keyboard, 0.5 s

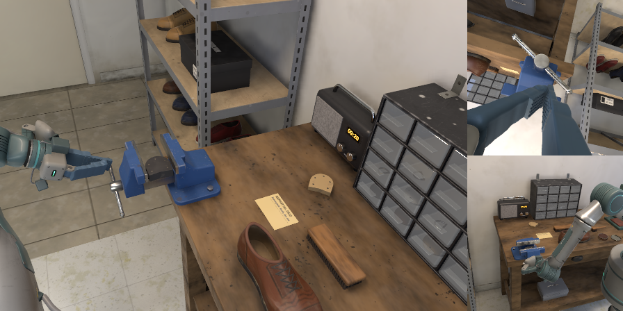R -290 628 712, 80 48 35, -40 0 92, 0. Camera 731, 3 63 77, 100 -4 0

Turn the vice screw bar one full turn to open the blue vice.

> a4 f63 w32
